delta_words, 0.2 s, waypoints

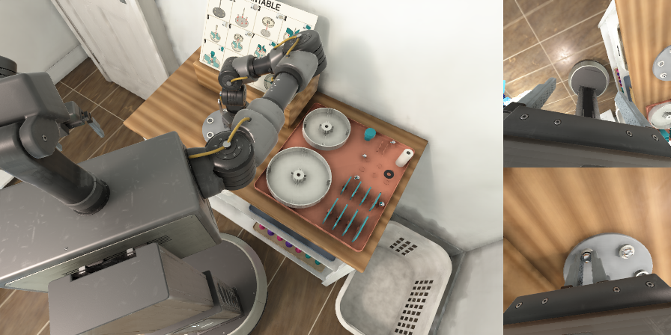R -102 970 657, 0 100 0, -77 1 -64, 15. L -531 691 455, 0 100 0, 94 0 35, 110. Base. Camera 1003, -5 89 45, 100 6 0

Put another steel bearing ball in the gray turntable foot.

R left 1 down 1 near 1 tipaway 0 open 17 L right 0 B501500500
